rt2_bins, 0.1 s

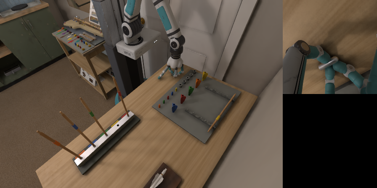R 442 -17 0, -1 -3 -100, 98 -20 0, 11, tips 0 -13 133, 113 -36 129, 8 11 133, -8 11 133, -108 -35 133. Base. Camera 837 -693 718, -49 42 -76, 74 66 -11

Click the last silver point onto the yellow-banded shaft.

0 128 128 131 128 128 128 255 128 129 128 127 128 129 128 128 128 128 128 128 129 128 129 128 128 128
